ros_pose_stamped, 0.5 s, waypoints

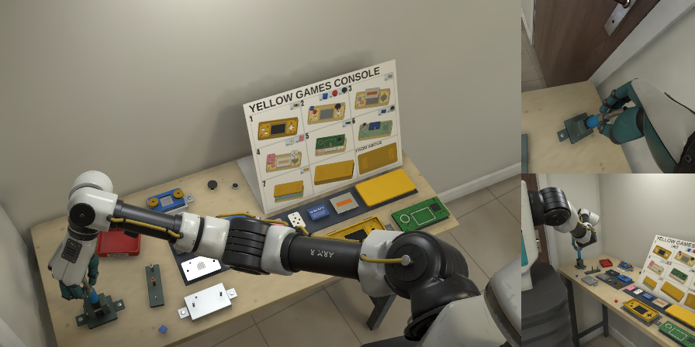R 564 -430 938, 0 0 -100, 63 78 0, 12, tips 16 32 124, 24 60 126, 5 59 125, -10 42 56, -22 41 51. Base. Camera 361 111 1993, -16 -57 -80, -97 22 4
pose: {position: {x: 0.5638, y: -0.4299, z: 0.9378}, orientation: {x: -0.334, y: -0.943, z: 0.000, w: 0.001}}
gripper: {position: 0.0118}
thumb: {thumb_x: 0.0161, thumb_y: 0.0325, thumb_z: 0.1241}
index: {index_x: 0.0238, index_y: 0.0597, index_z: 0.1255}
middle: {middle_x: 0.0055, middle_y: 0.0590, middle_z: 0.1250}
ring: {ring_x: -0.0097, ring_y: 0.0420, ring_z: 0.0562}
little: {little_x: -0.0216, little_y: 0.0414, little_z: 0.0510}
base: {forward: 0.0000, left: 0.0000, turn_left: 0.000}

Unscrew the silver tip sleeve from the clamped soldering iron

pose: {position: {x: 0.5631, y: -0.4284, z: 0.9378}, orientation: {x: -0.698, y: -0.717, z: 0.002, w: 0.002}}
gripper: {position: 0.0264}
thumb: {thumb_x: 0.0147, thumb_y: 0.0264, thumb_z: 0.1240}
index: {index_x: 0.0237, index_y: 0.0677, index_z: 0.1255}
middle: {middle_x: 0.0065, middle_y: 0.0672, middle_z: 0.1250}
ring: {ring_x: -0.0097, ring_y: 0.0403, ring_z: 0.0647}
little: {little_x: -0.0213, little_y: 0.0393, little_z: 0.0568}
